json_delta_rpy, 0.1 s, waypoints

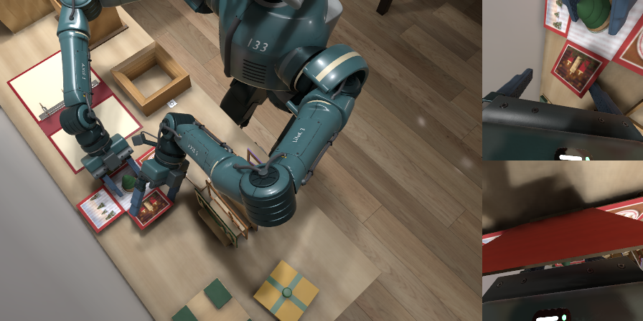R 497 20 32, -4 58 -81, -100 -7 0, 56. L 478 119 75, 64 23 -73, -74 -6 -67, 110. Base. Camera 494 488 993, -25 -33 -91, -79 62 -1

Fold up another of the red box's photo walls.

{"right": {"position": {"x": -0.9, "y": 0.5, "z": -4.7}, "rotation": {"roll": -0.6, "pitch": 0.4, "yaw": 0.1}}, "left": {"position": {"x": 3.1, "y": -13.4, "z": 19.5}, "rotation": {"roll": -7.7, "pitch": -1.0, "yaw": -6.9}}, "base": {"forward": 0.8, "left": -0.7, "turn_left": 0.0}}
